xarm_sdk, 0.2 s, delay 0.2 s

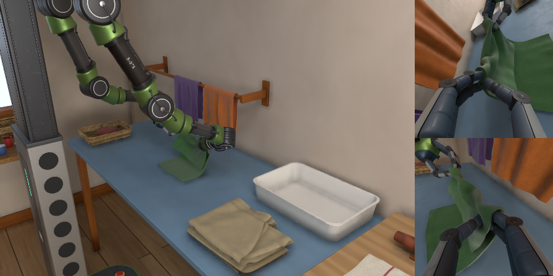R 565 -75 143, 45 78 -43, 89 -43 14, 0, tips 0 -6 146, 12 3 148, -12 4 147. L 560 122 153, 45 -78 -43, -76 -8 -65, 0, tips 0 4 141, 12 -6 144, -12 -5 144. Base. Camera -337 -1347 811, 54 75 -38, 80 -59 -3
right.set_servo_cartesian([564.8, -75.4, 143.2, 162.7, -63.0, 79.6])
right.set_gripper_position(0)
right.move_thumb(0.0, -6.2, 145.6)
right.move_index(11.5, 3.4, 147.8)
right.move_middle(-11.5, 4.4, 146.8)
left.set_servo_cartesian([560.1, 122.1, 153.2, -123.5, -38.9, -127.3])
left.set_gripper_position(0)
left.move_thumb(0.0, 3.8, 140.7)
left.move_index(11.5, -5.7, 143.9)
left.move_middle(-11.5, -5.3, 144.1)
base.move(0.0, 0.0, 0.0)

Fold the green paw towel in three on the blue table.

right.set_servo_cartesian([578.3, -76.1, 132.0, 161.1, -61.2, 83.5])
right.move_thumb(0.0, 23.3, 126.5)
right.move_index(11.5, -22.0, 133.1)
right.move_middle(-11.5, -19.0, 133.3)
left.set_servo_cartesian([577.3, 122.6, 139.0, -124.1, -37.0, -130.0])
left.move_thumb(0.0, -13.6, 130.0)
left.move_index(11.5, 9.3, 136.7)
left.move_middle(-11.5, 10.8, 135.9)
base.move(-0.1, 0.2, 0.0)
